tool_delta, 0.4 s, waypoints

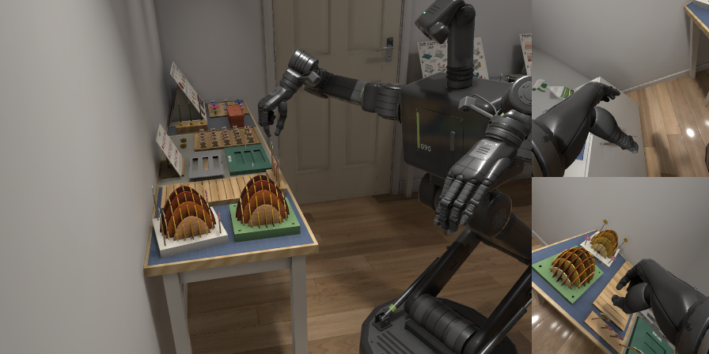R -1 404 1259, -6 100 -4, -91 -7 -40, 4, tips 15 33 124, 16 60 125, 7 43 74, -10 40 66, -22 39 60. L 341 399 711, 0 100 0, 87 0 49, 96, tips 15 12 123, 21 -106 124, 4 -106 125, -13 -107 122, -28 -104 102. Base. Camera 629, -2 40 92, 100 5 0

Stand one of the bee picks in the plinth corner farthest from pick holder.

R468468544502496538501t500500500i500501500m500500500r500500500l500500500 B500500500
